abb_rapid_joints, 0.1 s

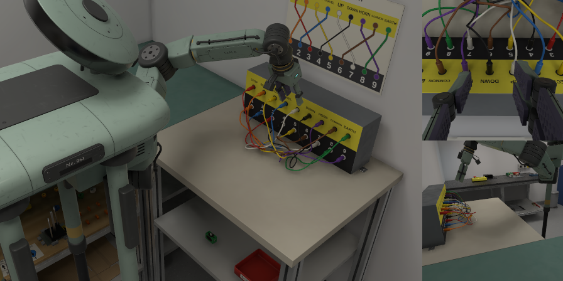R joints -46 110 69 99 -91 -92 -56, 790 -64 247, 45 0 -89, 1 100 0, 47. Torso joints 619. Base. Camera -312 -833 997, 57 58 -58, 73 -68 3
MoveAbsJ [-46.1,110.4,69.3,99.0,-91.4,-91.5,-56.2], vmax, fine, tool0;
g_MoveTo 47.0;
Set_torso [619.1];
Set_base [0.0,0.0,0.0];

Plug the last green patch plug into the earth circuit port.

MoveAbsJ [-54.2,109.2,65.3,105.9,-89.6,-89.7,-55.3], vmax, fine, tool0;
g_MoveTo 82.5;
Set_base [-0.1,0.1,0.0];
